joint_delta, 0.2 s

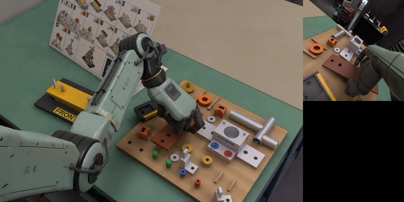R joints -2 28 69 -37 -106 99, 634 -105 46, 0 0 -100, -25 -97 0, 30, tips 22 23 131, 22 90 133, 8 54 76, -13 52 68. Torso joints 778. Base. Camera 15 -265 819, 64 25 -73, 36 -93 -1

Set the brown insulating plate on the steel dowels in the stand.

R494486523499489499485t499505499i501495499m500500500r500499501 B500500500
